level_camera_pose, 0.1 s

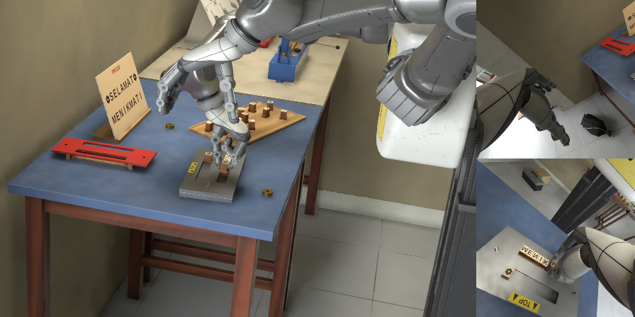R 37 762 1732, -13 99 2, 98 14 -15, 4, tips 16 36 134, 17 64 135, 7 49 67, -11 47 60. L -23 482 1316, 0 100 0, 98 0 -21, 104, tips 9 10 133, 25 -112 135, 6 -113 135, -11 -113 131. Base. Camera 815, 3 40 92, 100 -9 0
R509691683487599502598514485004t500500500i500500500m500500500r500500500 L494621579500600500598500479104t500500500i500500500m500500500r500500500 B500500500

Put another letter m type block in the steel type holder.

R510692683486599502598514485000t501517495i503483494r500499500
